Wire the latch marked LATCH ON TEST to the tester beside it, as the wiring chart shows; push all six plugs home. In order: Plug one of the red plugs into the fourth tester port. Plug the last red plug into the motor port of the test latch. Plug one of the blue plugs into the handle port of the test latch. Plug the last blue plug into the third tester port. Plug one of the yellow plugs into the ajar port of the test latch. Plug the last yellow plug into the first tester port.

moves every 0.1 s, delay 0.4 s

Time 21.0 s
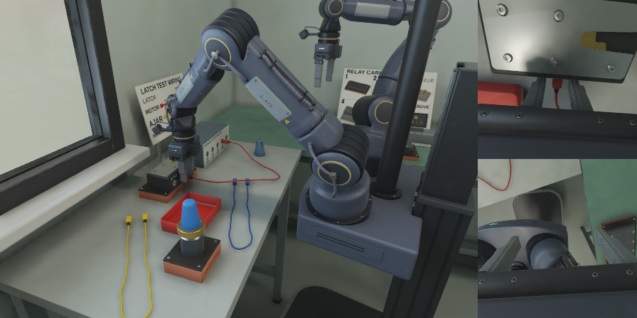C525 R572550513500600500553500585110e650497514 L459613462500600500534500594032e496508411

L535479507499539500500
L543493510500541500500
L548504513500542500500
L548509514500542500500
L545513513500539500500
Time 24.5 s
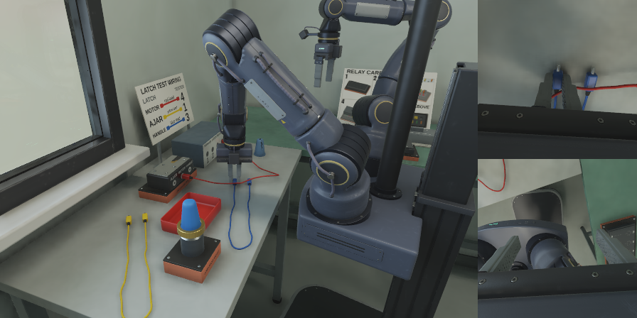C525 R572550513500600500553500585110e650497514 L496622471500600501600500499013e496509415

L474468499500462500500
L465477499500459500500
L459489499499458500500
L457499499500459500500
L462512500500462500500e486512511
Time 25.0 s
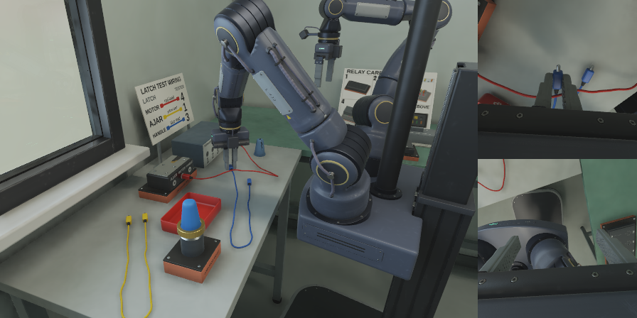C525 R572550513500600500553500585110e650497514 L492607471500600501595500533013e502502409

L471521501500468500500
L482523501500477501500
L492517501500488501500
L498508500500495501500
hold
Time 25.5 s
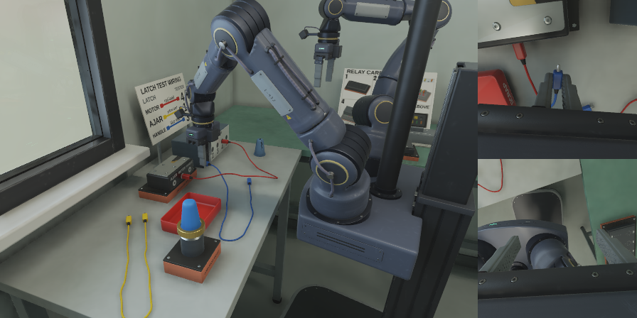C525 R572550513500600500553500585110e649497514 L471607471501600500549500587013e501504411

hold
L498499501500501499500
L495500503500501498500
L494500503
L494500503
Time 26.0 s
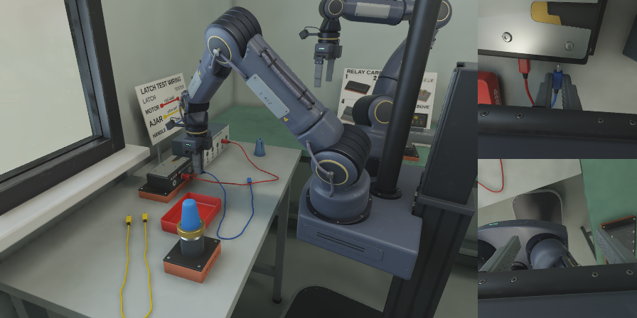C525 R572550513500600500553500585110e650497514 L468613471500600500533500594013e497508416

L495499502
L494499502
L493499502
L491500503
L490500503
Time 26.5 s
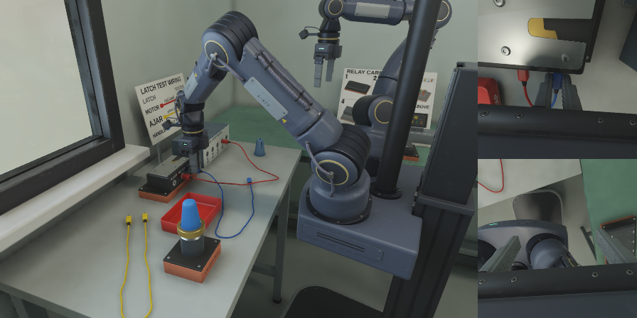C525 R572550513500600500553500585110e650497514 L465613473502600500534500594013e496509417

L489500504
L491500503
hold
hold
hold
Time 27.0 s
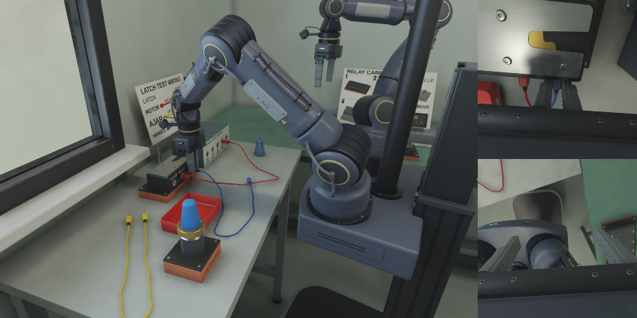C525 R572550513500600500553500585110e650497514 L463613474503600499534500594013e494511418

L497500500
L502500499
L503500498
hold
hold
hold
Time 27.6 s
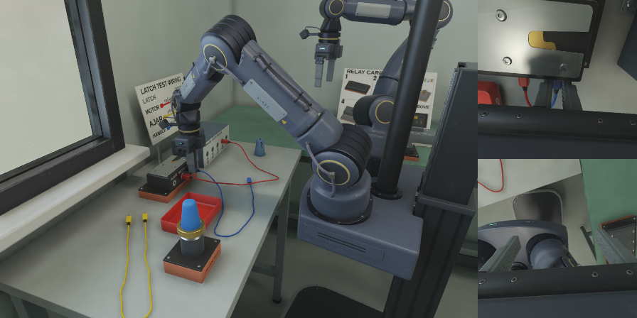C525 R572550513500600500553500585110e650497514 L463613474502600499534500594013e494511418

L503500499500500500519
hold
hold
hold
L501499499
hold
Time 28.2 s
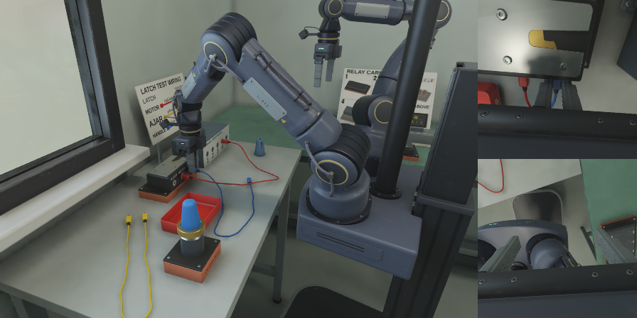C525 R571550513500600500553500585110e650497514 L463613474501600500534499594013e495510417

L501494499500501500500
L503485498500502500500
L509474498500508500500
L517467497500518500500
L528470498501527500500
L539483498501532500500
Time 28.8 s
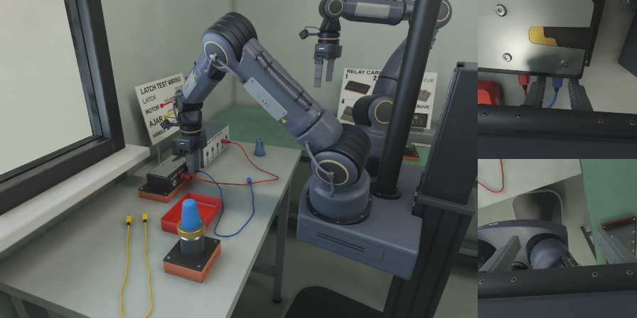C525 R572550513500600500553500585110e650497514 L463612473501600500535500594032e495510417

L547496499500534500500
L549504500500533501500e507494493
L549507500500532501500
L549508500500532500500
L546510500500529500500
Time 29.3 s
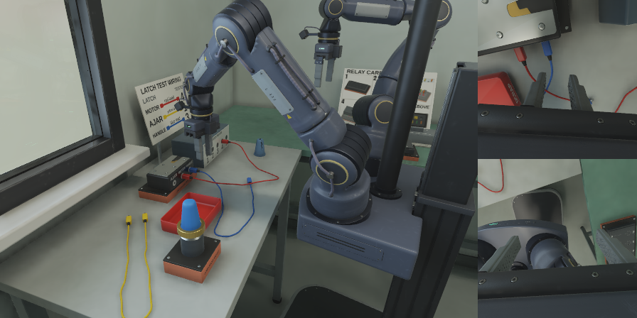C525 R572550513500600500553500585110e650497514 L475599473501600501565499576032e502502410

L539515500500524500500
L530516500500518500500
L519514499500511500500
L510509499501505499500
L504504499
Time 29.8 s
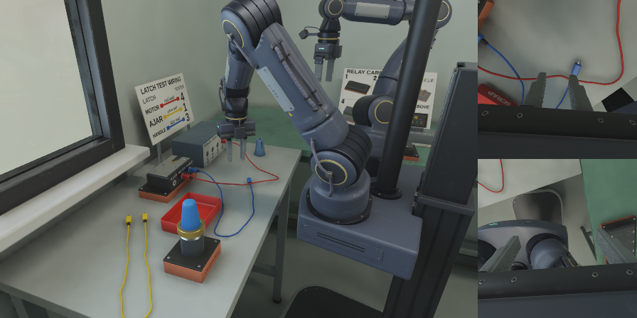C525 R572550513500600500553500585110e649497514 L500603473500600500596500527032e506499409

L501500499500500500500
hold
hold
L500510499
L500520498500499500500
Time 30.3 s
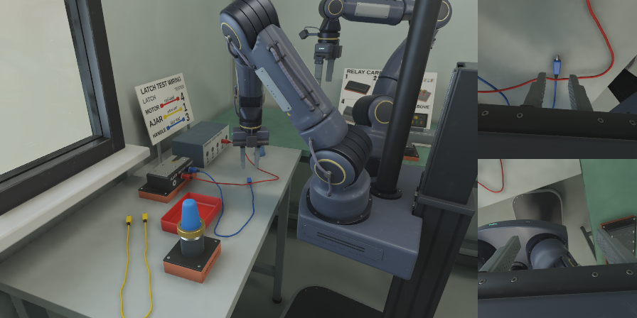C525 R572550513500600500553500585110e649497514 L509609473500600501600500508032e505501413

L500528498
L500527498500499500500
L500521498
L500513499
L500506499
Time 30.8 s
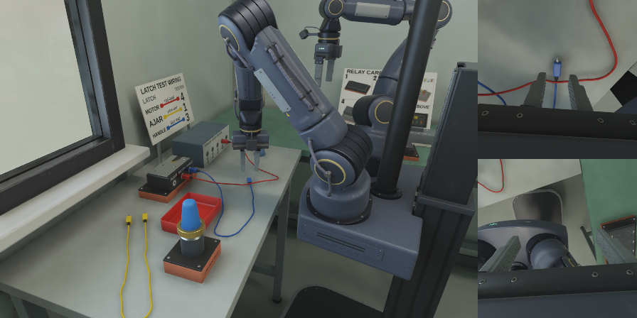C525 R572550513500600500553500585110e649497514 L509613473500600500600500509032e503502415

hold
hold
hold
L501499499500499500468
hold
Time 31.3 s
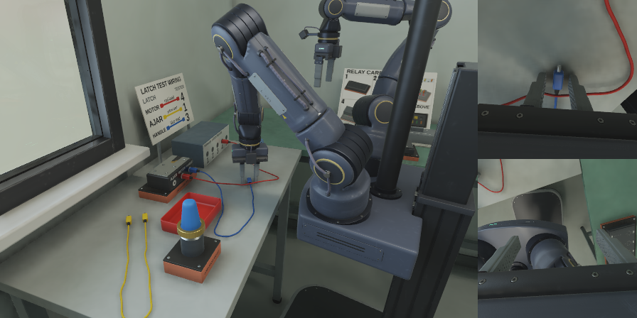C525 R572550513500600500553500585110e650497514 L508623473500600500600500510032e500506421

hold
hold
hold
hold
hold
hold
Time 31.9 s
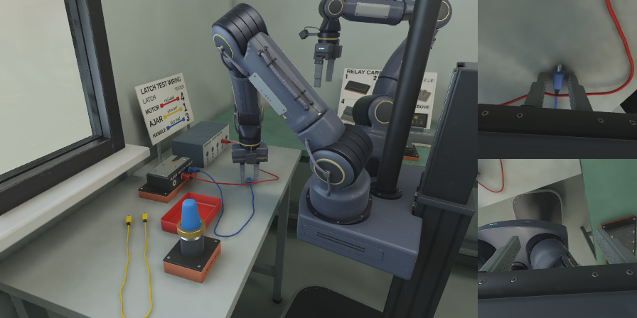C525 R572550513500600500553500585110e649497514 L508623473500600500599500511023e500506421

L500493500
L500483500500498501500
L499470503500493501500
L497459510500485500500
L492461522500479499500
L487472536500475500500
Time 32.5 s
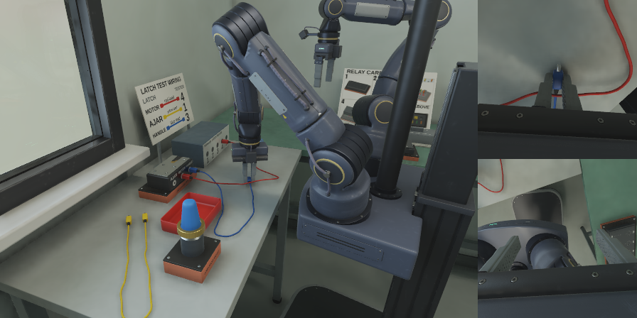C525 R572550513500600500553500585110e649497514 L508621473500600500599500511013e500506420

L484484545500474500500e496510529
L483492550500473500500e494515536
L482497550500475500500e496518539
L482498550500475501500e499519540
L482498549501475501500
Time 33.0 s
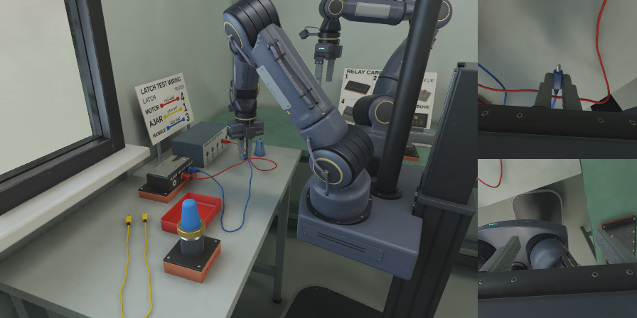C525 R572550513500600500553500585110e649497514 L504604484500600500590500543013e506501418

L482500550501474501500
L482508544501476501500
L483520535501479501500
L487525522501484500500
L491522510501489500500
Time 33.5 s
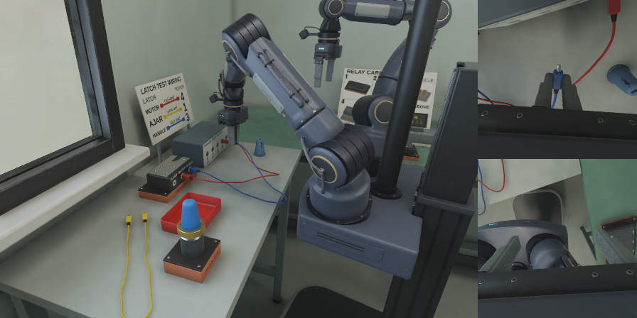C525 R572550514500600500553500585110e650497514 L494603511500600499561501579013e504510439

L495513503
L498506499
L500501499500500500500
hold
hold
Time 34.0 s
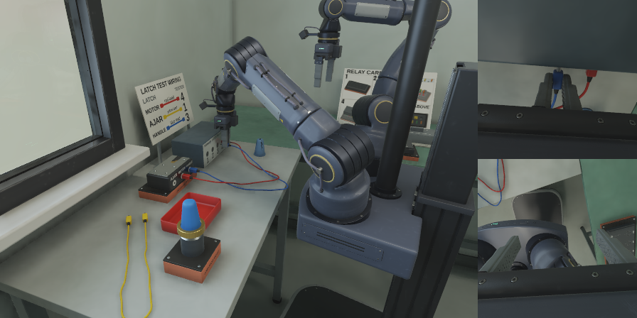C525 R572550514500600500553500585110e650497514 L487612525500600500534500594013e504523454

L498500500
L496500501
L494500501
L494499501
L495499501
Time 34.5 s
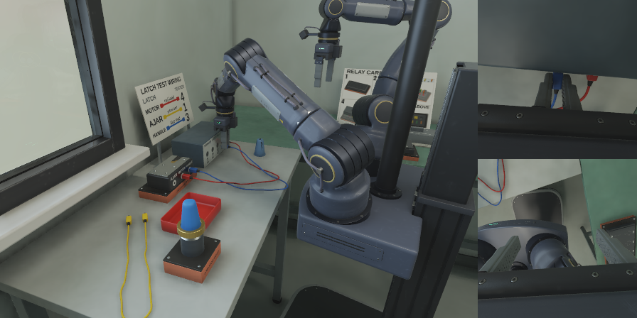C525 R572550514500600500553500585110e650497514 L487613525500600500534500594013e504524455

L494499501
L492500502
L490500503
L489500503
L489500503
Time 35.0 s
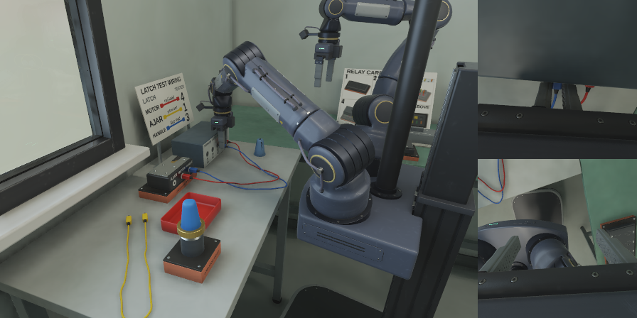C525 R572550513500600500553500585110e650497514 L484613526500600499534500594013e504526456

L490500503
hold
hold
hold
L496500500
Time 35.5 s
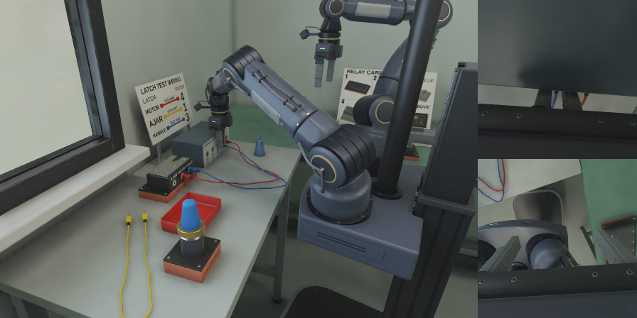C525 R572550513500600500553500585110e650497514 L482613527502600498534501594013e503529457

L501500498
L502500498
L502500498
hold
hold
L502500498500500500514
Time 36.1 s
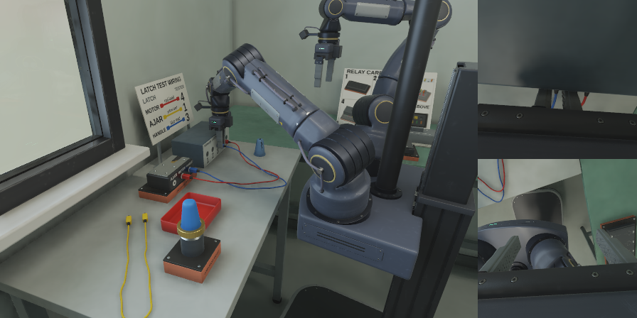C525 R572550514500600500553500585110e649497514 L482613527500600500534500594013e503527457

L502500498500500500513
hold
hold
hold
hold
L501493499
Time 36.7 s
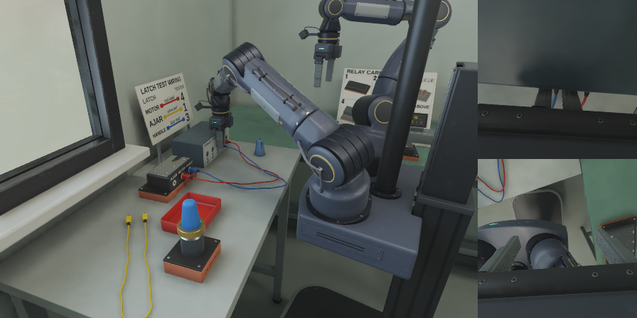C525 R572550514500600500553500585110e650497514 L482613527499600500534500594013e503527456

L503482498501501500500
L503469494501503500500
L501461486502506501500
L494461475503509501500
L485472463504511501500e490476458
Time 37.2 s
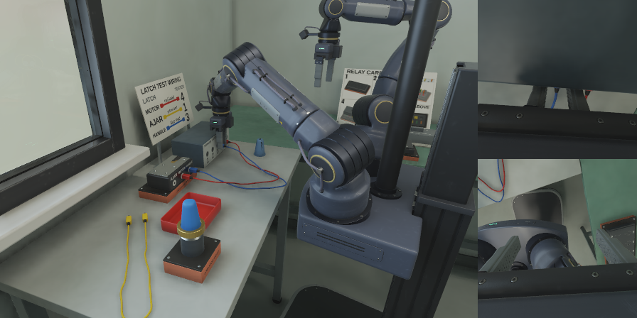C525 R572550514500600500553500585110e650497514 L483613526500600500534500594026e504526456

L478481456504511501500e487480454
L474487452503511502500e489482453
L475489453503511502500
L475492453503511502500
L475493453503511502500
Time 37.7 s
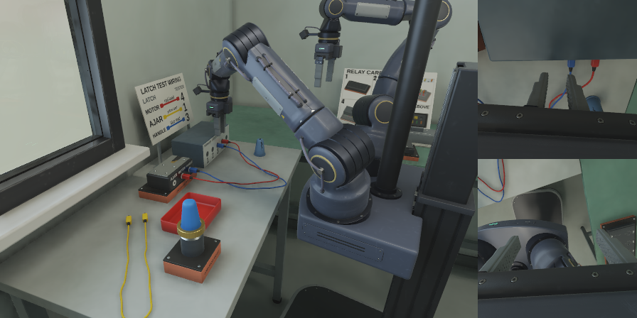C525 R572550514500600500553500585110e650497514 L481596517499600504545497589026e503514443

L476495453503511502500
L475497452503511502500
L475499452503511503500
L476502452503510503500
L477504452503510503500
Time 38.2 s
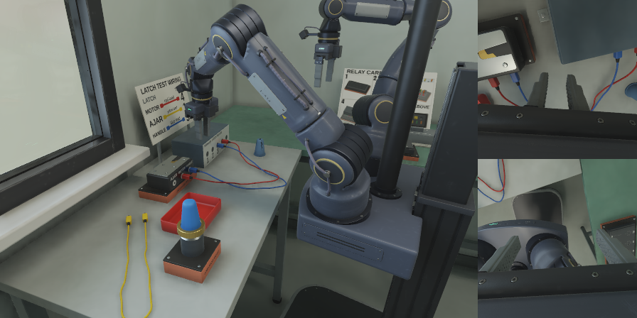C525 R572550513500600500553500585110e650497514 L468591493496599511563494578026e500506419

L477506453503511503500
L478508453503511503500
L478510453503510503500
L479511453503510504500e500508471
L479513453502511504500
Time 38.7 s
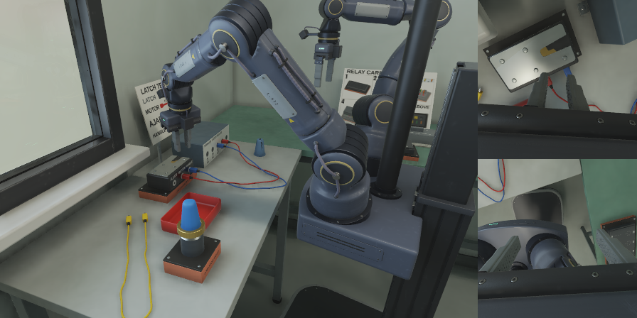C525 R572550513500600500553500585110e650497514 L455592468494598518577493564026e501503399

L479514453502511504500
L479514453503511504500
L479514454503510504500
L479515456502509504500
L480517461502507503500
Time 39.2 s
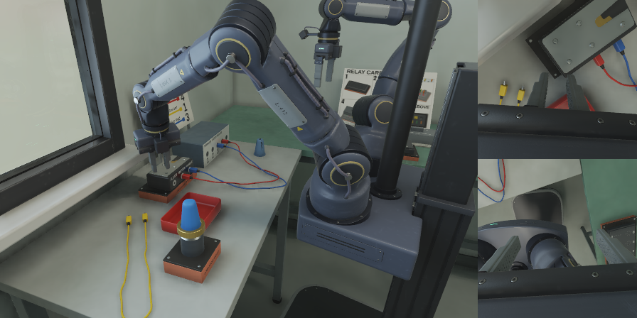C525 R572550513500600500553500585110e650497514 L443597443493597524588495547026e502506384

L484516471501505502500
L489512481501503502500
L494507489
L498502495
hold
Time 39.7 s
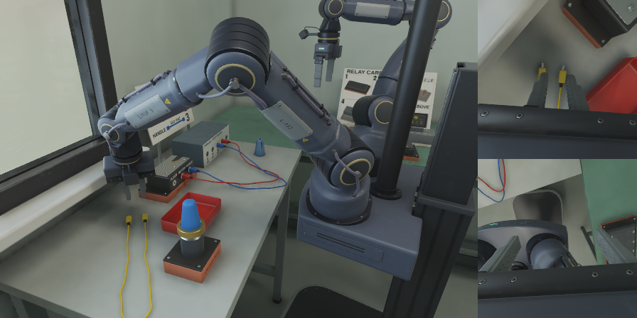C525 R571550513500600500553500585110e649497514 L432606420491595530595499531026e499514372

hold
hold
hold
L501499501
hold
L502499501
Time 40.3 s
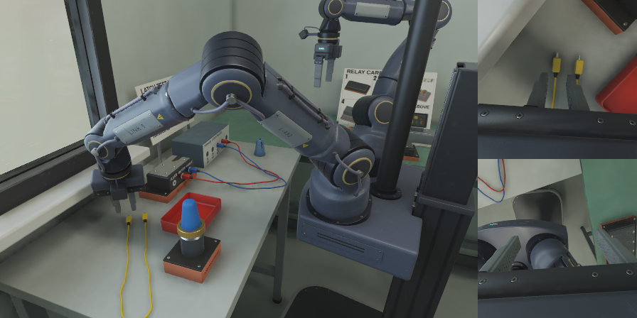C525 R571550513500600500553500585110e649497514 L428609414491595531596500528026e498517369

hold
hold
hold
L501499500500500500506
hold
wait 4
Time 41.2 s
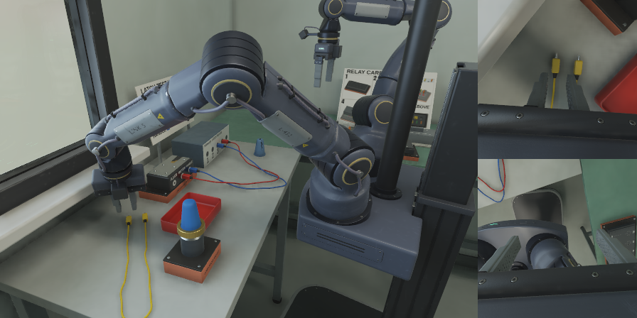C525 R571550513500600500553500585110e649497514 L428609414491595531596500528026e498517370

L500504500
L498513501
L497522504
L497526507
L498523507
L500516505
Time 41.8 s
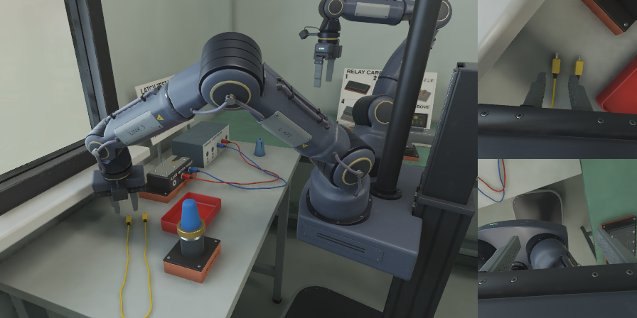C525 R571550513500600500553500585110e649497514 L428611414491595531596500528032e497517370

L500508503
hold
hold
hold
L501499500500500500468
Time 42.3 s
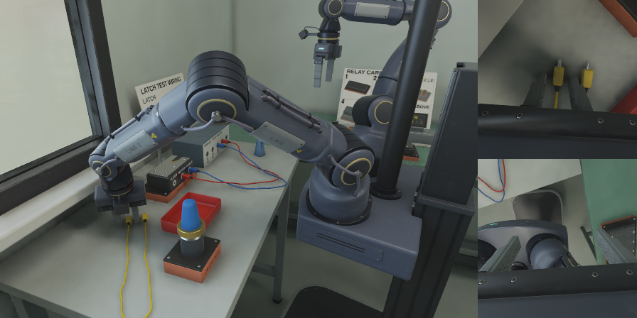C525 R571550513500600500553500585110e649497514 L426622417491595531596500528032e492524371

hold
hold
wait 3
L501497499
L502488496499499500500
L504477492499497499500
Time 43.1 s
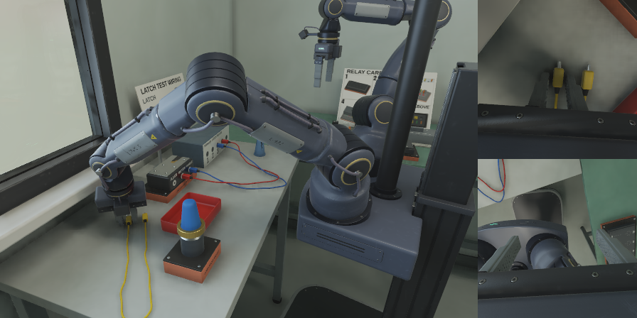C525 R571550513500600500553500585110e649497514 L426623418491595531596500528016e491525371

L509466491498492497500
L514462494497487495500
L519467504496485494500e517474509
L523475514495483493500e514478513
L527485522495483493500
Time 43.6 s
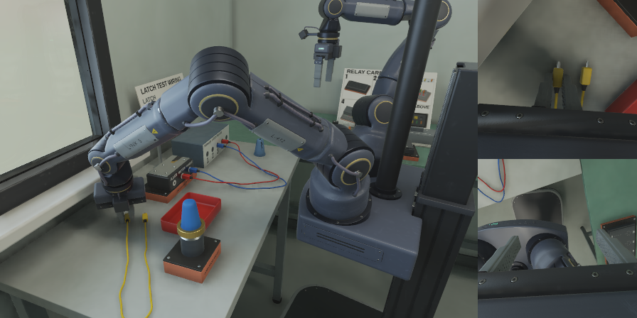C525 R571550513500600500553500585110e650497514 L427618416491595530595500530013e493521371

L530491528495482494500
L530496531495483495500
L531497532494483495500
L531497532494482496500
L531497533495482496500
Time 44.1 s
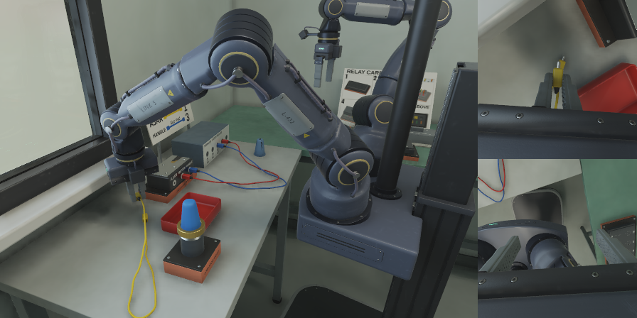C525 R571550513500600500553500585110e649497514 L437604420494598521583493555013e502509377

L530499532495482497500
L527503530495482497500
L520513525495484497500
L512522518495486497500
L504523511497489498500
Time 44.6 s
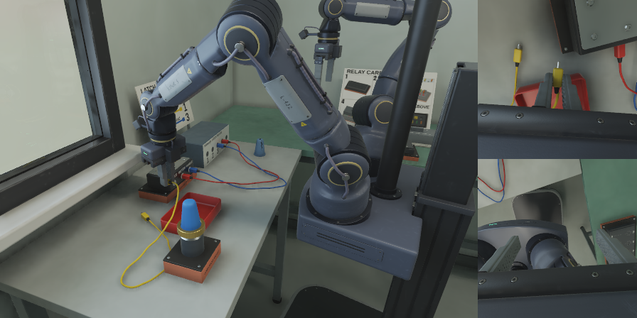C525 R571550513500600500553500585110e649497514 L452602437497599510561494579013e505502388

L500518505498493500500
L499509500
hold
hold
L501499500
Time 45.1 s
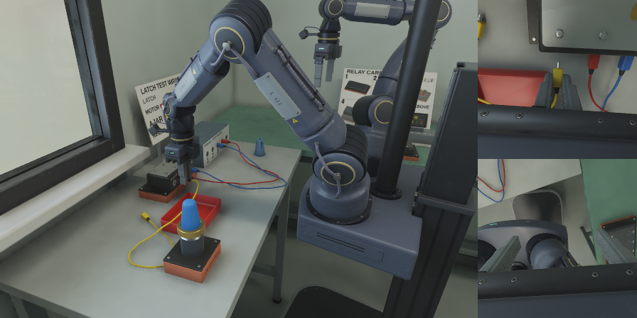C525 R571550513500600500553500585110e649497514 L461610448500600500537500593013e500504400

L501499500501500501500
L500500501502500505500
L498500501504500510500
L497500501505499513500
L497500501506499515500
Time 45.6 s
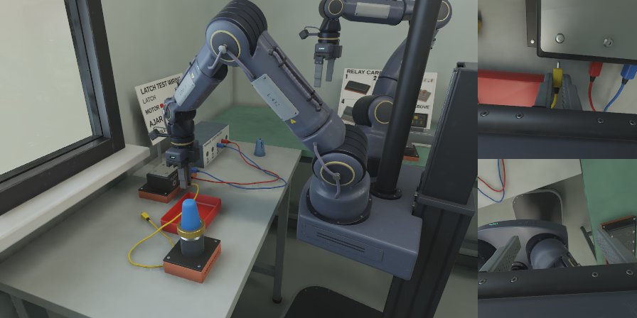C525 R572550513500600500553500585110e650497514 L460613449500600500535500594013e499505402

L498500501505500514500
L498499501505500512500
L497499501503500507500
L496499501501500503500e499501499
L495499502
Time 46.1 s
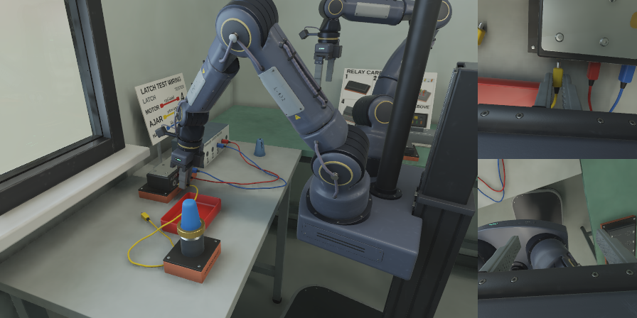C525 R572550513500600500553500585110e650497514 L459613449479598507534500594013e504501401

L494499502
L492500503
L491500503
L490500504
L489500504
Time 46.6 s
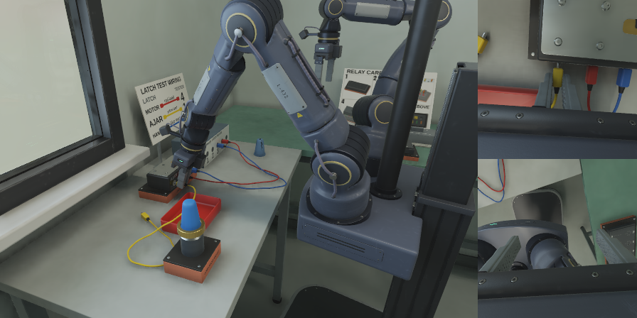C525 R572550513500600500553500585110e649497514 L457613450471595510534500594013e506499402

L491500503
hold
hold
L496500501
L501500499
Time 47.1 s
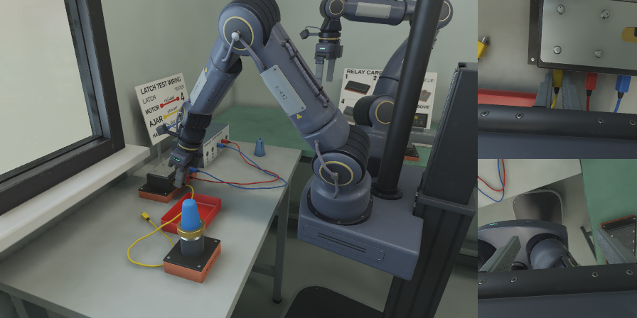C525 R572550513500600500553500585110e649497514 L455613451472596510534500594013e504501402

L503500499
hold
hold
hold
L502500499500500500519
hold
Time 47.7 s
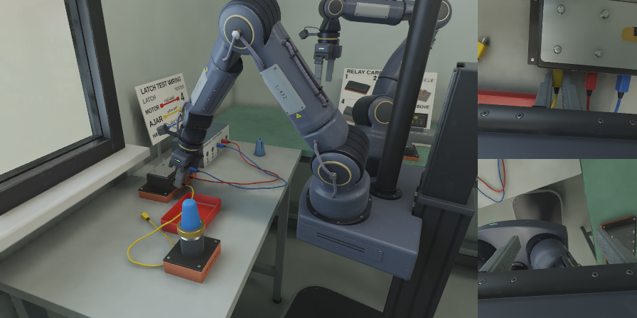C525 R571550513500600500553500585110e649497514 L455613451471595511534500594013e505500402

hold
hold
hold
hold
L502493499500501499500
L504482498500502499500
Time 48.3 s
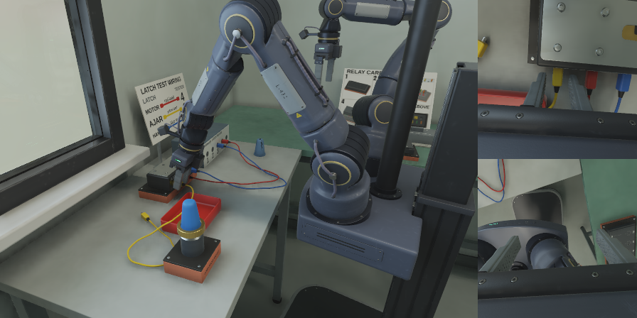C525 R572550513500600500553500585110e650497514 L456613451470595511534500594032e505500403

L503471494498505498500
L499466487495509495500
L490473478493513492500
L481488470493515491500
L473500464494516491500
L470508463495516491500
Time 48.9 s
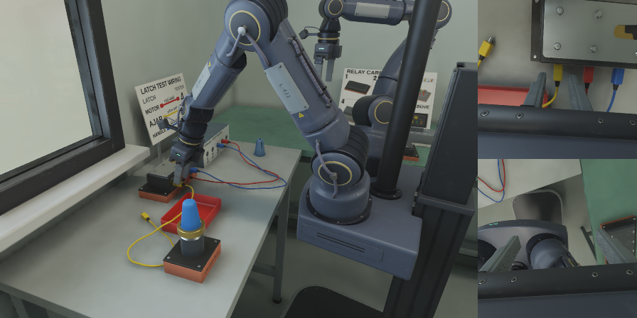C525 R572550513500600500553500585110e650497514 L456607450473596510537501593032e509498398

L470512463495515491500
L472516466495514492500
L478517473497512494500
L487515483498507496500
L495511491499503499500
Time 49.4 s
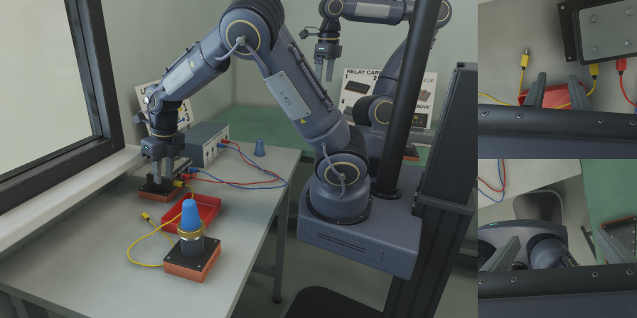C525 R572550513500600500553500585110e649497514 L446601434490599505560503580032e504502390

L499504497499501500500
L501500499
hold
hold
L501509500
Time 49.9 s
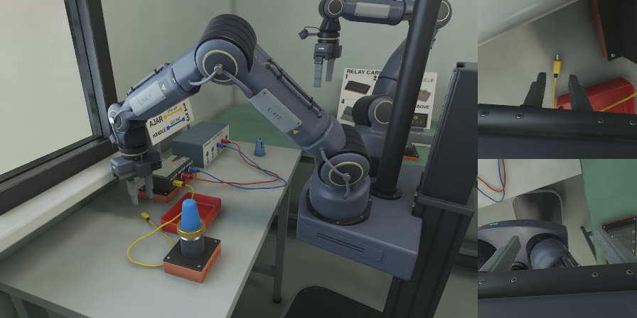C525 R571550513500600500553500585110e650497514 L436609422501600501573499568032e495511389

L501519500500500501500
L501526500
L501526500
L501521500
L501513500
